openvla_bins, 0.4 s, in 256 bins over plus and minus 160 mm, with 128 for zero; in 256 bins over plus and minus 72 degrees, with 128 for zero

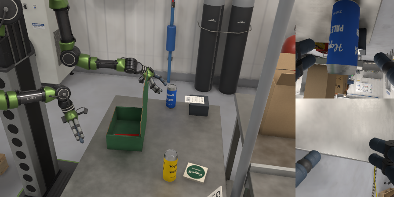R -318 188 1310, 44 86 -25, 13 -33 -93, 64, tips 0 -41 146, 12 40 146, -12 40 147. L 86 -69 1687, 71 70 6, 40 -47 79, 78, tips 0 48 145, 12 -47 147, -12 -47 146. Base. Camera 943, 1 -85 -52

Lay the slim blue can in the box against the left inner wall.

128 128 128 128 128 128 130 128 128 128 128 128 128 128 128 128 137 138 129 128 128 128 158 128 128 128 128 128 128 128 128 128 128 128 128
